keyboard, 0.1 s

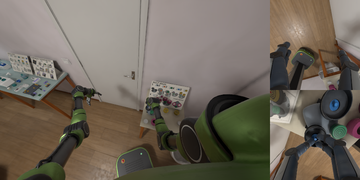R 155 946 493, -1 100 -2, 34 -1 -94, 3, tips 0 -9 145, 12 13 147, -12 8 146. L -419 802 507, -1 100 4, 63 -3 78, 126, tips 0 75 145, 12 -74 147, -12 -74 147. Base. Camera 1832, 0 79 62, 100 0 0

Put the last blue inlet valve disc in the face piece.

R> a1 f1 x2
